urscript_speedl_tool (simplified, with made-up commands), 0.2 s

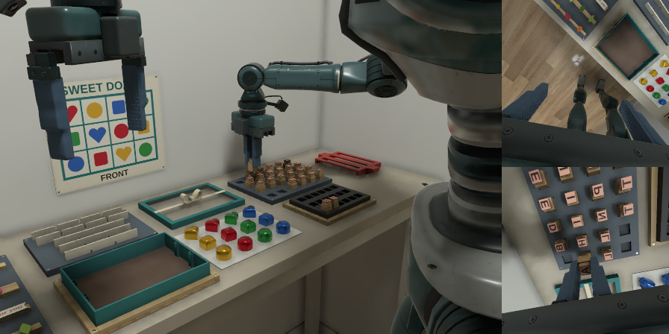R 1 320 1006, -1 100 0, 66 1 -75, 17. L -156 103 431, 0 100 0, 34 0 94, 110. Base. Camera 398, 0 32 95, 100 1 0

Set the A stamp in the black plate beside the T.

right: speedl(in_tool([0.052, 0.218, 0.003, 0.00, 0.00, 0.00]), a=5)
right: rq_move(255)
left: speedl(in_tool([0.000, 0.000, 0.000, 0.00, 0.00, 0.00]), a=5)
left: rq_move(0)
set_base([0.000, 0.000, 0.00])
